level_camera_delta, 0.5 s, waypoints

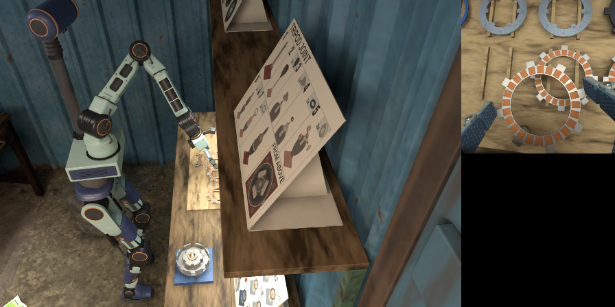R -122 1243 1418, 35 93 14, 35 0 -94, 133. Base. Camera 2135, -1 65 76, 100 2 0

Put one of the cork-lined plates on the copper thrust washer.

R485480307499543502487 B500500500
